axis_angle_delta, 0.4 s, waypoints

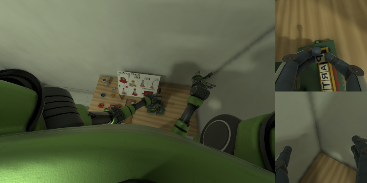R 511 -437 1188, 51 -72 -47, -82 -57 0, 126, tips 0 -75 146, 12 74 147, -12 74 147. L 311 -182 846, 12 -59 -80, -93 22 -30, 11, tips 0 16 145, 12 -9 144, -12 -17 146. Base. Head 9 68. Camera 89 7 1809, 37 6 -93, 15 -99 0

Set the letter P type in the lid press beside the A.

right position: 0.0 0.0 0.0; rotation: -0.37 -0.93 0.02 0.4
left position: 0.1 0.3 -1.9; rotation: 0.54 -0.07 0.84 0.1; gripper: 0.0; thumb: 0.0 -0.6 -0.2; index: 0.0 -0.1 0.0; middle: 0.0 0.9 -0.3
base: 0.0 0.0 0.0
